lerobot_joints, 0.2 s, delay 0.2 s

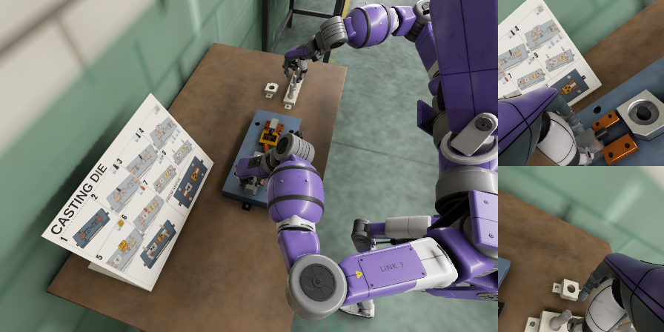R joints 148 75 -113 113 65 -71 63, 533 -362 114, 0 0 -100, 93 -36 0, 17, tips 15 25 124, 15 69 125, 6 44 74, -10 40 66. L joints 121 37 -89 113 53 -85 80, 550 78 71, 0 2 -100, -100 -4 -1, 9, tips 16 -30 124, 17 -63 126, 7 -45 62, -11 -43 56. Torso joints 353. Base. Camera 409 494 792, 19 -54 -82, -95 -31 -2
{"right_j1.pos": 148.3, "right_j2.pos": 74.9, "right_j3.pos": -112.6, "right_j4.pos": 112.6, "right_j5.pos": 65.0, "right_j6.pos": -71.2, "right_j7.pos": 62.9, "right_grip.pos": 17, "right_thumb_x.pos": 15.1, "right_thumb_y.pos": 24.8, "right_thumb_z.pos": 124.0, "right_index_x.pos": 15.0, "right_index_y.pos": 69.1, "right_index_z.pos": 125.3, "right_middle_x.pos": 6.4, "right_middle_y.pos": 43.7, "right_middle_z.pos": 74.4, "right_ring_x.pos": -10.2, "right_ring_y.pos": 40.3, "right_ring_z.pos": 66.4, "left_j1.pos": 120.7, "left_j2.pos": 36.8, "left_j3.pos": -88.8, "left_j4.pos": 112.9, "left_j5.pos": 52.6, "left_j6.pos": -84.8, "left_j7.pos": 79.7, "left_grip.pos": 9, "left_thumb_x.pos": 16.2, "left_thumb_y.pos": -30.0, "left_thumb_z.pos": 124.4, "left_index_x.pos": 16.9, "left_index_y.pos": -62.7, "left_index_z.pos": 125.6, "left_middle_x.pos": 6.6, "left_middle_y.pos": -44.9, "left_middle_z.pos": 62.3, "left_ring_x.pos": -10.7, "left_ring_y.pos": -43.0, "left_ring_z.pos": 56.0, "t1.pos": 352.6, "forward.pos": 0.0, "left.pos": 0.0, "turn_left.pos": 0.0}

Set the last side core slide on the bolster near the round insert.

{"right_j1.pos": 148.3, "right_j2.pos": 74.9, "right_j3.pos": -112.6, "right_j4.pos": 112.6, "right_j5.pos": 65.0, "right_j6.pos": -71.1, "right_j7.pos": 62.9, "right_grip.pos": 18, "right_thumb_x.pos": 15.2, "right_thumb_y.pos": 24.7, "right_thumb_z.pos": 124.0, "right_index_x.pos": 15.6, "right_index_y.pos": 69.4, "right_index_z.pos": 125.4, "right_middle_x.pos": 6.3, "right_middle_y.pos": 43.5, "right_middle_z.pos": 74.1, "right_ring_x.pos": -10.1, "right_ring_y.pos": 39.8, "right_ring_z.pos": 65.9, "left_j1.pos": 120.6, "left_j2.pos": 36.7, "left_j3.pos": -88.9, "left_j4.pos": 112.9, "left_j5.pos": 52.5, "left_j6.pos": -84.7, "left_j7.pos": 79.7, "left_grip.pos": 17, "left_thumb_x.pos": 16.1, "left_thumb_y.pos": -23.5, "left_thumb_z.pos": 124.4, "left_index_x.pos": 17.3, "left_index_y.pos": -69.0, "left_index_z.pos": 125.6, "left_middle_x.pos": 6.6, "left_middle_y.pos": -43.9, "left_middle_z.pos": 64.3, "left_ring_x.pos": -10.7, "left_ring_y.pos": -42.0, "left_ring_z.pos": 57.0, "t1.pos": 352.5, "forward.pos": 0.1, "left.pos": -0.1, "turn_left.pos": 0.0}
